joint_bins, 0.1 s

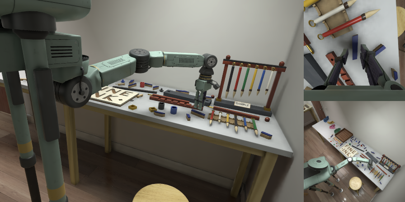R joints -12 101 98 51 77 91 54, 884 -155 868, 0 0 -100, -100 3 0, 34. Torso joints 618. Base. Camera -35 -592 1243, 71 61 -36, 68 -73 8

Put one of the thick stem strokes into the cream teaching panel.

128 127 128 129 128 127 127 73 128 128 128 128
